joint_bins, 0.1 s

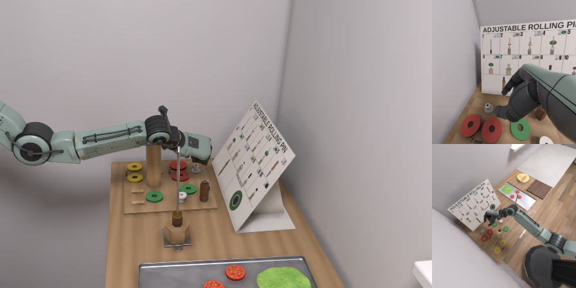R joints 22 41 61 30 -60 15, 853 -149 919, 28 56 -78, 89 -46 -1, 19, tips 20 29 148, 20 82 150, 8 52 89, -13 48 80. Torso joints 619. Camera 192 -1276 1643, 49 74 -46, 85 -52 6

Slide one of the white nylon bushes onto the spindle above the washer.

126 133 118 132 132 123 40 128 128 128 128 130 128 128 128 129 128 128 129 128
